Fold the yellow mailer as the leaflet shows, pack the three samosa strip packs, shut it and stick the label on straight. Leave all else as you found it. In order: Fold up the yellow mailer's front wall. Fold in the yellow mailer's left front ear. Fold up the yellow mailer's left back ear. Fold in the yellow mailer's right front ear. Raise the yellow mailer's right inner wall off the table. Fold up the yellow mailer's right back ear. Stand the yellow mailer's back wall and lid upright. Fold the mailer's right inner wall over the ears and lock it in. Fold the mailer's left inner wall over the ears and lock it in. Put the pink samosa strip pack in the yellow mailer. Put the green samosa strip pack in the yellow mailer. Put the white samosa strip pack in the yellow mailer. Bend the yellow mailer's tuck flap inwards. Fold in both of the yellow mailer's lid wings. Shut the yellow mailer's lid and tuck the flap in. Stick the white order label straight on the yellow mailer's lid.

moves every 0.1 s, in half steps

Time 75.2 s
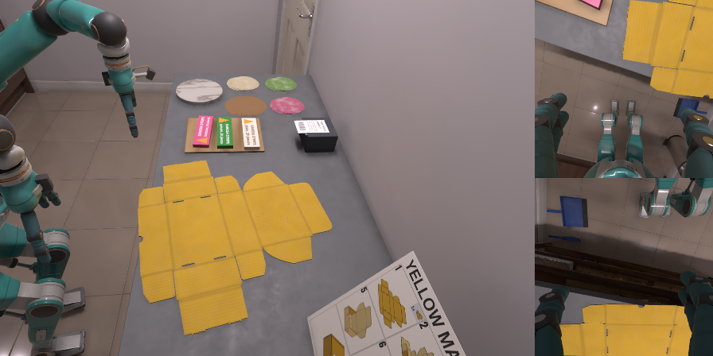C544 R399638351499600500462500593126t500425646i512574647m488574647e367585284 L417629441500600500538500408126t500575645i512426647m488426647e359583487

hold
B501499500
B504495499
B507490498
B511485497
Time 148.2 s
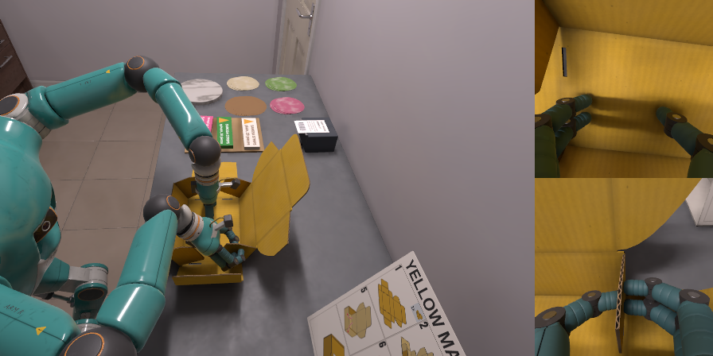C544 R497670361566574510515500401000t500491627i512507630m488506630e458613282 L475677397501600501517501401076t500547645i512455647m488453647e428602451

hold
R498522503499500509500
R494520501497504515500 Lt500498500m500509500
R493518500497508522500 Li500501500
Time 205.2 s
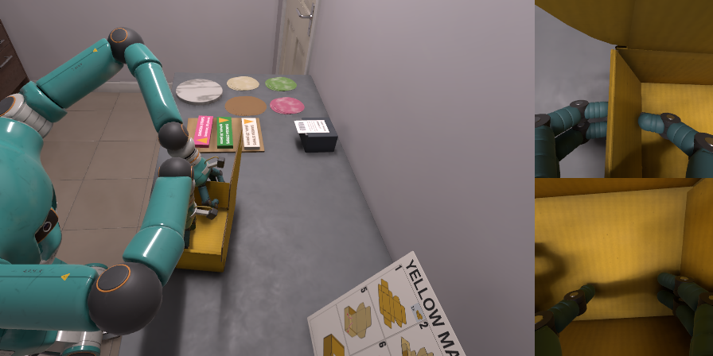C544 R462677375500600500494500400073t500457645i512547646m488547646e462607302 L480674410548588494493496400026t500523629i512480629m488480629e413592469

L506504509498500499500t500490496m500507498
L506506509t500489495i500507498m500507498
L505504511t500488495
L506504509500500500500t500487494i500506498m500506498
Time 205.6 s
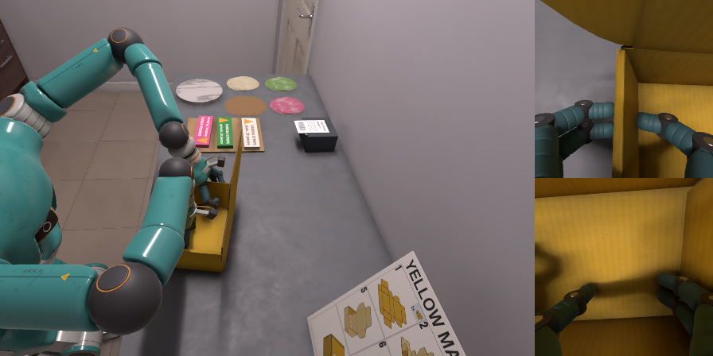C544 R462677375500600500494500400073t500457645i512547646m488547646e462607302 L480674411548587493493496400019t500521629i512485628m488485628e412592471

L506504509t500487493i500506498m500506498
Lt500487493i500507498m500507498
Lt500486492m500507498
Lt500485492i500507498m500507498
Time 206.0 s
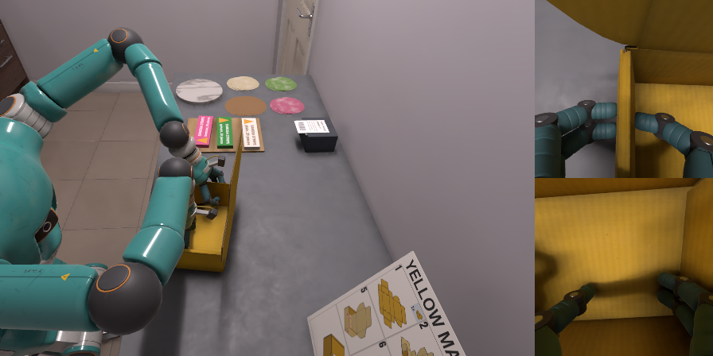C544 R462677375500600500494500400073t500457645i512547646m488547646e462607302 L481675412548587492492495400015t500518629i512487628m488487628e412592471

Lt500485491i500508498m500508498
Lt500485491i500508498m500509498
Lt500485490i500509498
Lt500484489m500509497
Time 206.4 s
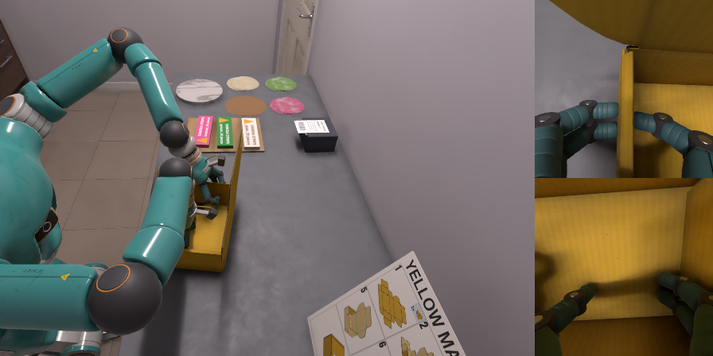C544 R462677375500600500494500400073t500457645i512547646m488547646e462607302 L481675412548587493493496400011t500517630i512488629m488488629e412592471

L507504500
L508504498501500498500
L509504497499500497500
L512504496497502498500
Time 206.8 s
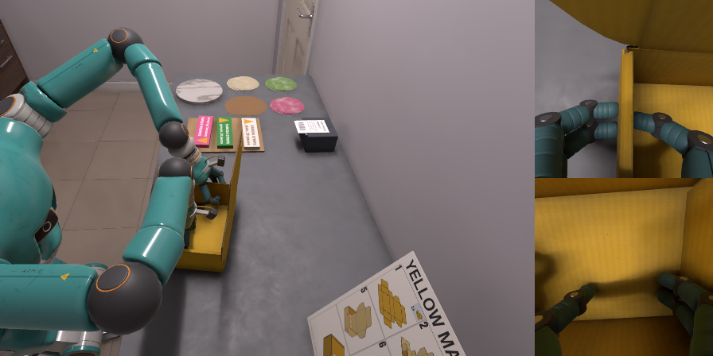C544 R462677375500600500493500400073t500457646i512547646m488547646e462607302 L481675412549587493493496400011t500516630i512488629m488488629e412592471

L511504498486508500500
L509502501476512501500e479516534
L505500503473514501500
L505498503473516501500
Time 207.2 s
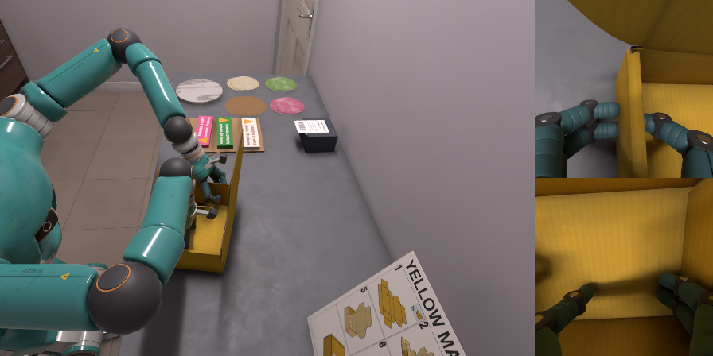C544 R462677375500600500493500400074t500457646i512547646m488547646e462607302 L481675412548585478485483403010t500516630i512488629m488488628e409595477

L507498504474514502500
L507496504480510501500
L506498502500500500500t500483486m500507499
L506498499517490499500
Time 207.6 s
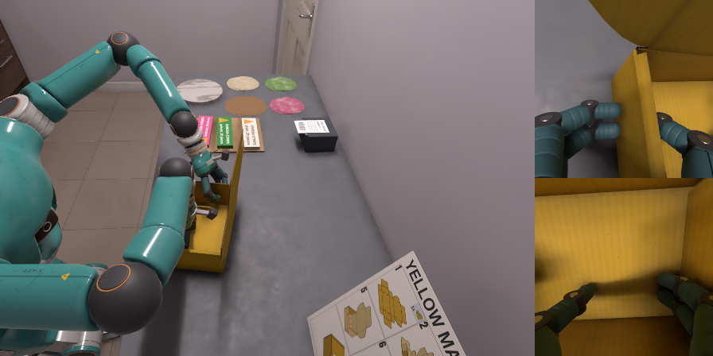C544 R462677375500600500493500400074t500457646i512547646m488547646e462607302 L481675412545583467480474406010t500517631i512489629m488489628e406598481

L504500498526484501500e523462455
L506500499526484501500
L506502499522486500500
L506502499514490500500
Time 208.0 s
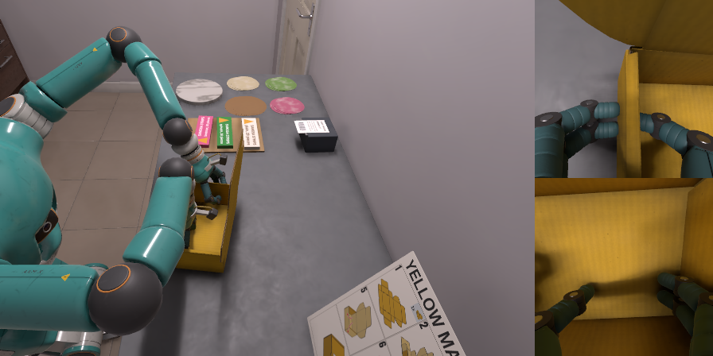C544 R462677375500600500493500400074t500456646i512547646m488547646e462607302 L481675412548587486489490401009t500515629i512489629m488489629e411592472

L504500501507496500500
hold
hold
L506498502500498493500t500487490i500507498
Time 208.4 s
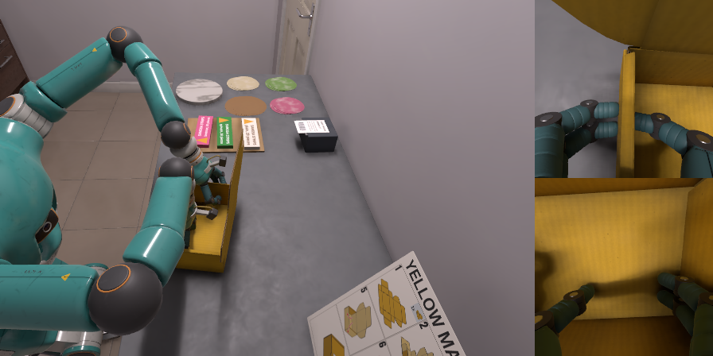C544 R462677375500600500493500400074t500456646i512547646m488547646e462607302 L481675412548587492492496400009t500514629i512489629m488488630e412591470

L507496500500498486500t500490492i500504499m500505499
L509494501501500481500t500491493i500503500m500503500
L511490502501500474500t500492494i500502499m500502500
L511488502501498469500t500494495
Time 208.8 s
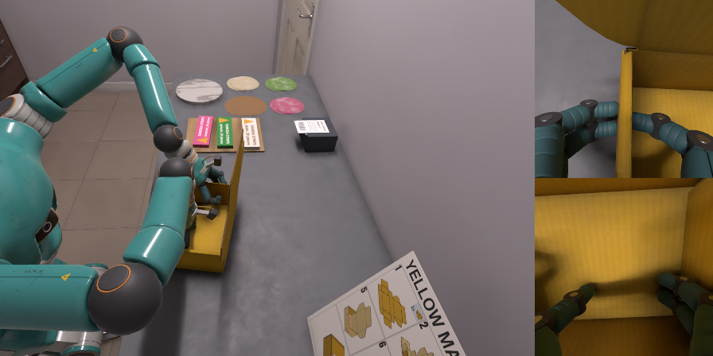C544 R462677375500600500493500400074t500456646i512547646m488547646e462607302 L482674412560580494492498400009t500514628i512488631m488488631e412592471

L511488502501498469500t500495496m500502499
L512490501502496472500i500502499
L509496501502494475500t500496497m500502499e510516499
L507510500t500496498
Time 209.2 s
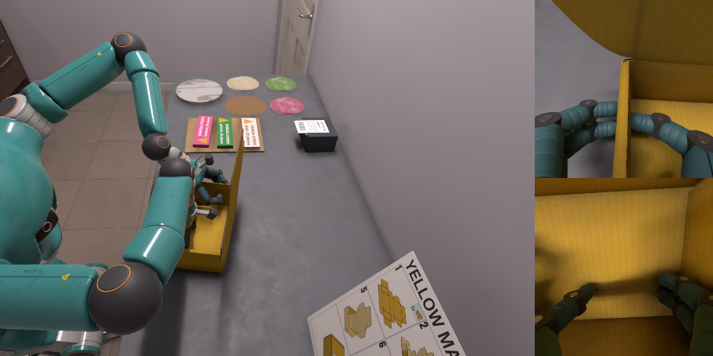C544 R462677375500600500493500400074t500456646i512547646m488547646e462607302 L484672412575566497495501400010t500514628i512487631m488487631e413596473

R498526499502498501500 L506522502
L505524503502498497500t500497499
L505522503t500498500i500502498m500503498
L503516502503496495500
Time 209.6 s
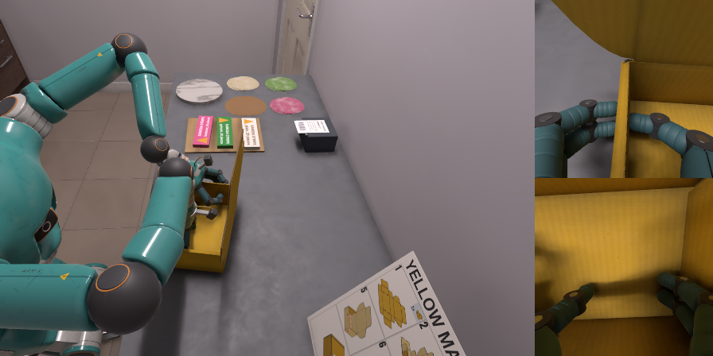C544 R462677375501600500493500400074t500456646i512547646m488547646e462607302 L484672412575566498496502400008t500513627i512488631m488487631e413596472

L503510502506494494500t500499500
L504516501506494494500t500498500i500503499m500503499
L504522501
L503530502
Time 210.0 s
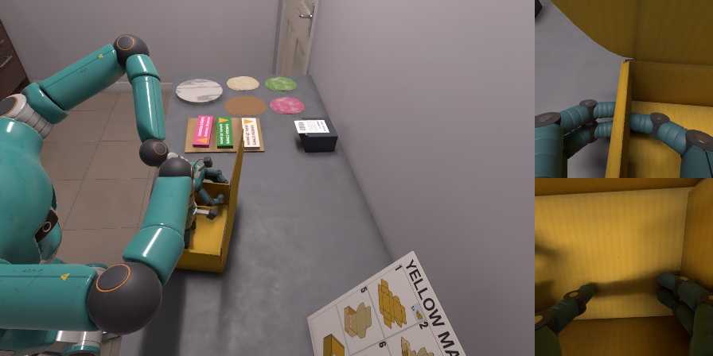C544 R462677375500600500493500400074t500456646i512547646m488547646e462607302 L484672412576565503499505400008t500513628i512488630m488488630e415596470

L503536502499498497500
L503536502
hold
hold
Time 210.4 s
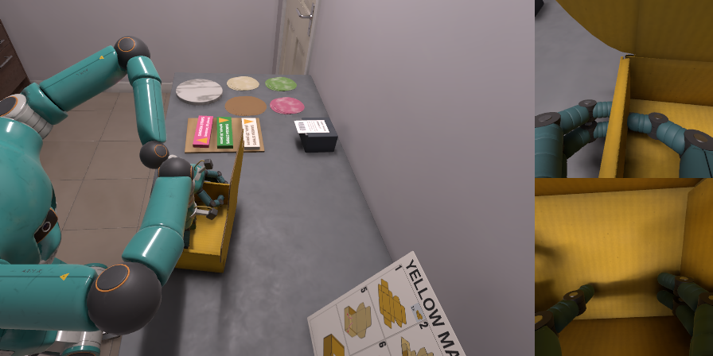C544 R462677375501600500493500400074t500456646i512547646m488547646e462607302 L484674412575566505501506400008t500511628i512487630m488487631e416597469

hold
Li500503499m500503499
Li500501500m500501500
Lt500501500i500499500m500499500
Lt500503500i500498500m500498500
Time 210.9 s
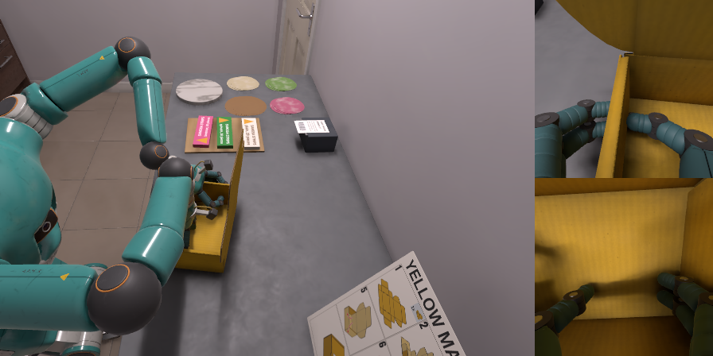C544 R462677375501600500493500400074t500456646i512547646m488547646e462607302 L484674411575566505502506400010t500512628i512485631m488485631e417597468

L504524505t500504500i500497499m500497499
Lt500505500i500497499m500497499
Lt500512502i500489499m500489499
Lt500513503i500487500m500487500
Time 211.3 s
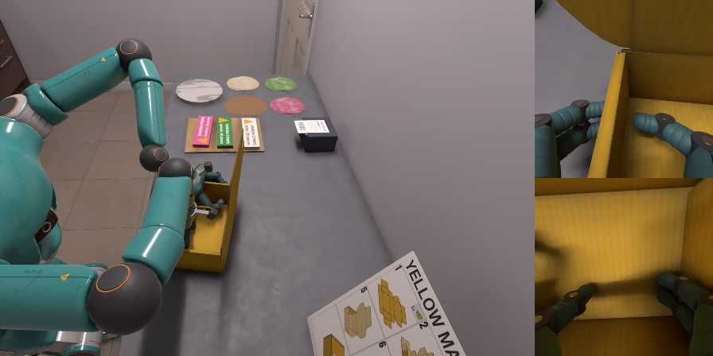C544 R462677375500600500493500400074t500456646i512547646m488547646e462607302 L484675411575566506502506400026t500521629i512478630m488478630e417598468

Li500492500m500492500
hold
Lt500502500m500501500
Lt500501499i500501500
Lt500500499
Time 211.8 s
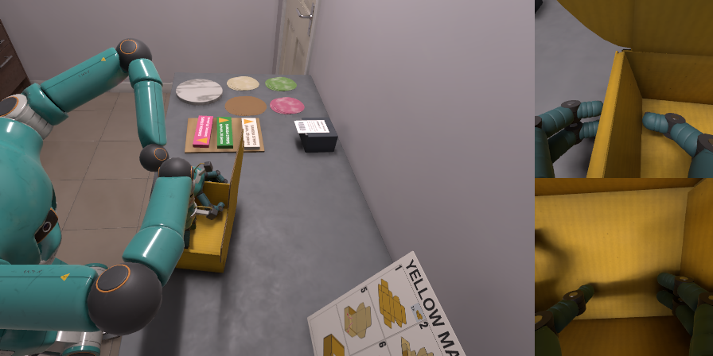C544 R462677375500600500493500400074t500456646i512547646m488547646e462607302 L484675411575566505502506400039t500528630i512472630m488472631e417598468

hold
hold
L503512509496504495500
L503506509496506495500
L505500511493510496500
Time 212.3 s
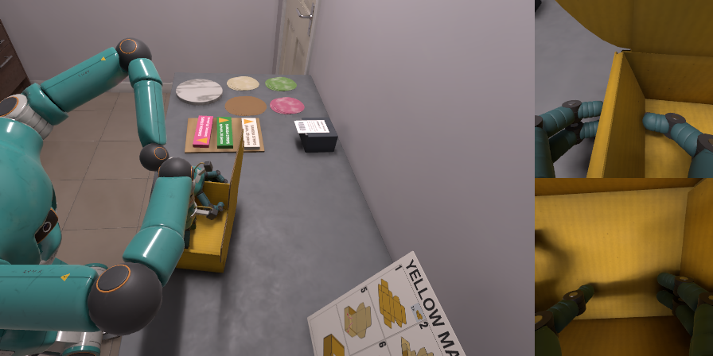C544 R462677375500600500493500400074t500456646i512547646m488547646e462607302 L484675411575566504500506400038t500528629i512473630m488473631e417598468

L507492512491512496500e475500534
L506484513491510496500e473492530
R499524497 L507480512492510497500
R499514497 L504484508493508500500
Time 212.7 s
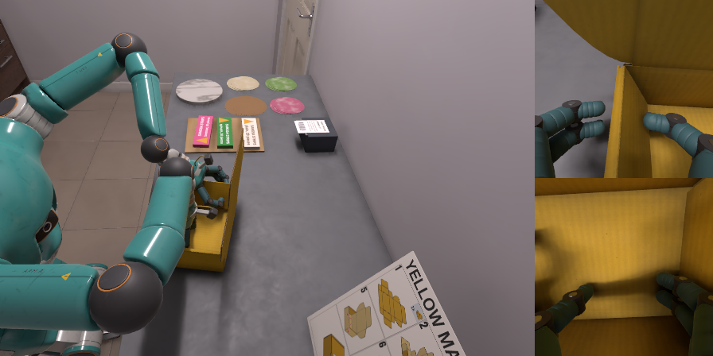C544 R462677376500600500493500400074t500455646i512546646m488546646e462607302 L485671412576564497495501400039t500529630i512473630m488473631e413596472

R501498496503498499500 L502486504
R503472495502498497500t500499500e493480488 L502490501t500498500
R505442496502500494500m500501500e488462492
R503416495501500488500m500501500
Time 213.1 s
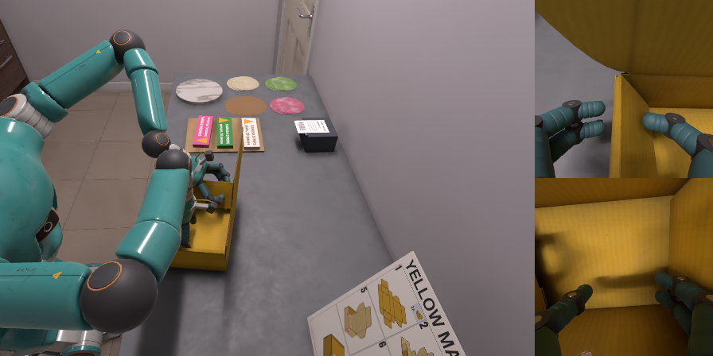C544 R463669375503600500494501400074t500454646i512545647m488545647e461603301 L485669412576564495494500400038t500528630i512473630m488473631e411595474

R501404491500498486500t500499500
R498412477500490486500i500501499
R494426458502478487500
R484452430503460492500
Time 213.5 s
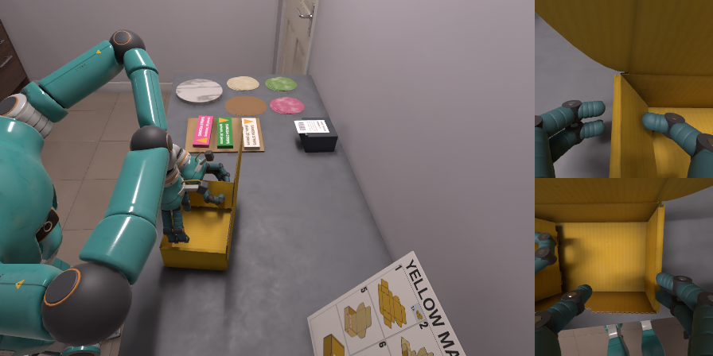C544 R463651368514599503506502400075t500454646i512545646m488545647e456594294 L485669412576564495494500400038t500528630i512473630m488473631e411595474

R478472406502446497500
R476484395501440498500e447510378
R477484398501440498500
R478484406500446500500
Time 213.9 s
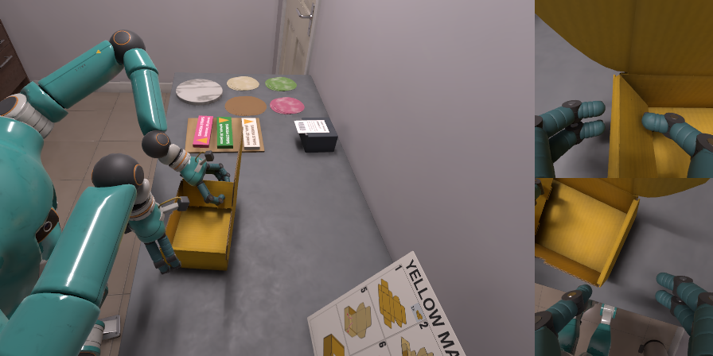C544 R458647348514598511544504410075t500453646i512546646m488545647e445596268 L485669412576564495493500400038t500528630i512473630m488473631e411595474

R482488418502452501500 L500502500t500500499
R488492442502464501500
R492494466500478500500
R496498485
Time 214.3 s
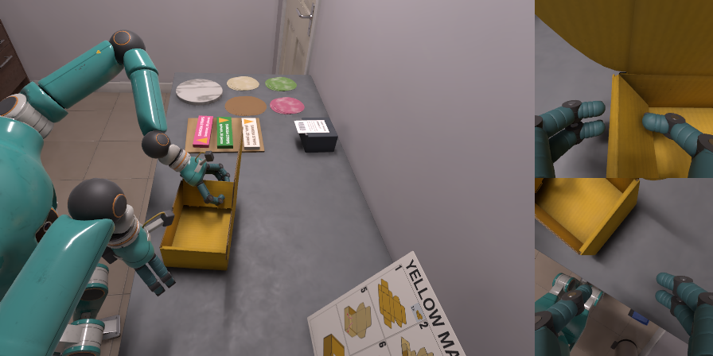C544 R455644334510598515568504426075t500453646i512546646m488545647e434599254 L485669412576564495494500400038t500528629i512473630m488473631e411595474

Lt500500501
hold
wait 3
L498500499
hold
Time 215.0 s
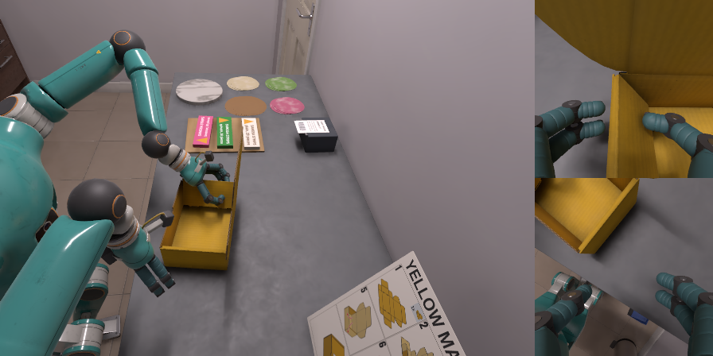C544 R455645334510598515567504426075t500453646i512546646m488545647e433600254 L485669412576564495494500400038t500528630i512473630m488473631e411595474

hold
L499500502
hold
hold
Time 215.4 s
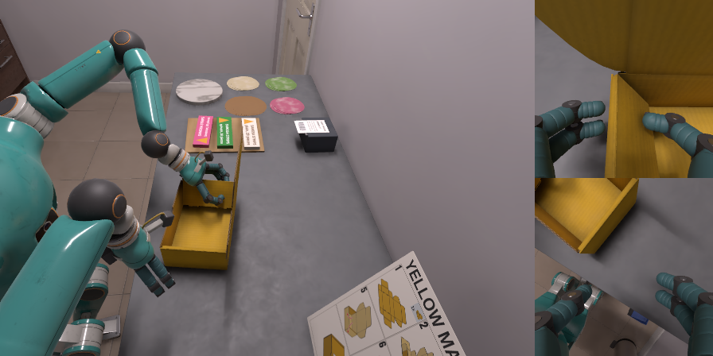C544 R455645334510598515567504426075t500453646i512546646m488545647e433600254 L484669412576564495494500400038t500528630i512473630m488473631e411595474

R504502512500506500500 L500502500501500503500t500500499
R508502527499514502500 L498502499501500506500
R513506552498528503500 L498504499500500507500
R518510577496540502500e562478580 L498506499499500512500
